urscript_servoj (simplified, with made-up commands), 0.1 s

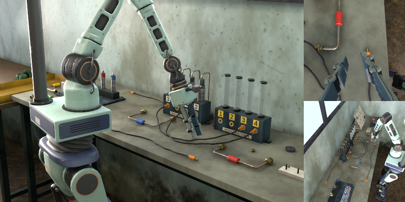R joints -9 30 -37 133 11 6 34, 395 -240 103, 16 -36 -92, -91 -40 -1, 32. Torso joints 431. Base. Camera -597 -1366 700, 54 78 -30, 82 -57 1
servoj([-0.1584, 0.5154, -0.6393, 2.3146, 0.1954, 0.1031, 0.5944])
rq_move(195)
set_torso([0.431])
set_base([0.000, 0.000, 0.0000])

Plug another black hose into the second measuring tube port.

servoj([-0.2024, 0.5770, -0.6736, 2.3466, 0.2733, 0.0807, 0.6912])
set_base([0.000, 0.000, -0.0002])
